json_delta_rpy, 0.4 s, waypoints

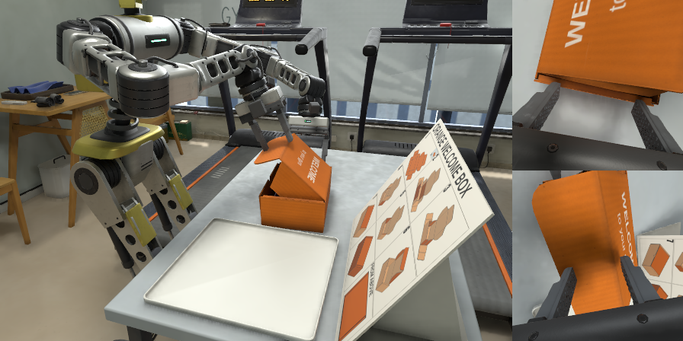R 467 -80 936, 42 3 -91, 90 8 42, 56. L 514 51 845, 4 -44 -90, -100 -8 0, 90. Base. Camera 706 -935 1219, -30 88 -38, 95 32 -1

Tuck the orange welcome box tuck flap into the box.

{"right": {"position": {"x": 25.0, "y": 1.7, "z": -32.6}, "rotation": {"roll": 0.3, "pitch": -3.4, "yaw": 0.0}, "grip": 0.50}, "left": {"position": {"x": -0.1, "y": -1.2, "z": -11.8}, "rotation": {"roll": 0.9, "pitch": -0.2, "yaw": 0.1}}, "base": {"forward": 0.1, "left": 0.0, "turn_left": 0.0}}
